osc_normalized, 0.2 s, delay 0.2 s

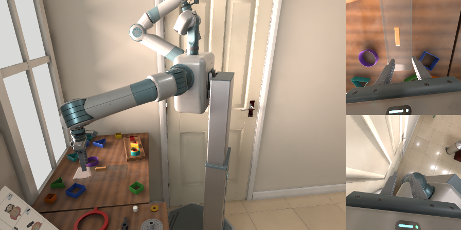R 107 -312 736, -32 -27 -91, -63 77 0, 41. L 570 362 94, 0 -1 -100, -52 85 -1, 57. Base. Camera -245 1166 807, 31 -87 -38, -94 -33 -2

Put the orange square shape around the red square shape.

[0.000, 0.000, 0.000, 0.000, 0.000, 0.000, 0.35, 0.078, 0.275, 0.001, -0.002, -0.001, -0.094, 0.11, 0.000, 0.000, 0.000]
